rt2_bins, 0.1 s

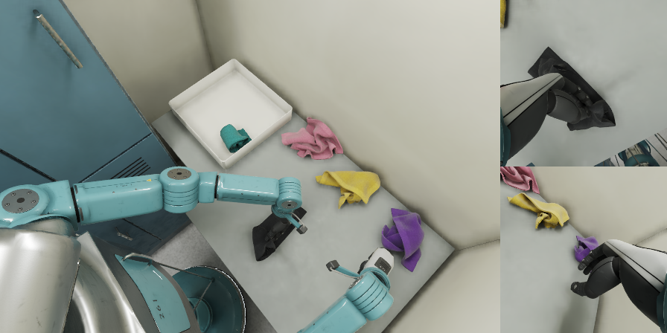R 582 -285 908, 0 0 -100, 100 -1 0, 29, tips 15 25 124, 21 69 125, 4 69 125. L 437 -44 838, -79 -6 -61, -61 -5 79, 1, tips 13 -42 124, 24 -55 125, 4 -60 124. Base. Camera 323 -181 1744, 23 37 -90, 76 -64 -7

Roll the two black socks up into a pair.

0 128 128 128 128 128 128 177 128 128 128 128 128 128 128 128 128 129 129 128 129 124 129 255 128 128 128 128 128 128 128 128 128 128 128 128
